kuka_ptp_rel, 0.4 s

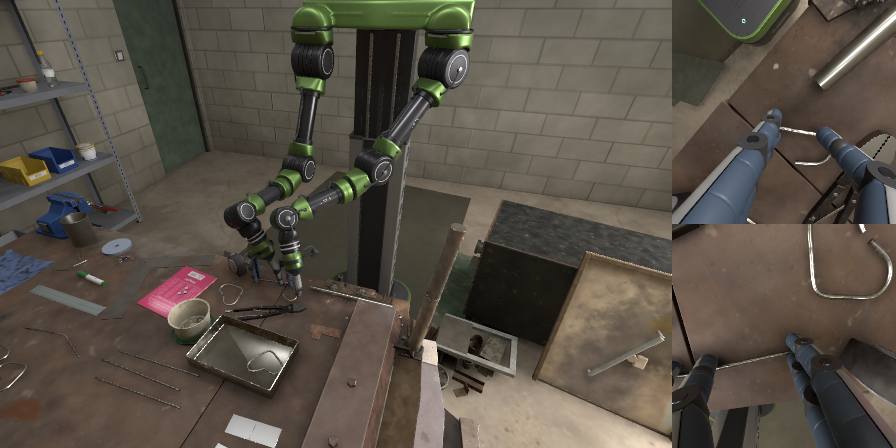R joints 7 16 78 32 -97 81, 569 -242 863, 5 -13 -99, 6 -99 13, 69, tips 0 -75 145, 12 11 156, -12 10 156. L joints -39 36 45 -32 -78 -96, 565 -119 863, -14 -8 -99, 75 64 -16, 34, tips 0 41 146, 12 -11 156, -12 -10 156. Torso joints 721. Camera 1288 271 1628, -79 -27 -55, -32 95 0

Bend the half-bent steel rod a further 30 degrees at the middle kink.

R: PTP_REL {A1 0.11, A2 -0.21, A3 1.12, A4 0.27, A5 -0.79, A6 0.73}
R: GRIP(67.5)
R: SET_thumb({thumb_x 0.0, thumb_y 1.4, thumb_z 0.5})
L: PTP_REL {A1 -0.04, A2 -0.84, A3 2.24, A4 0.02, A5 -0.94, A6 -0.52}
L: GRIP(29.1)
L: SET_thumb({thumb_x 0.0, thumb_y 1.3, thumb_z -0.4})
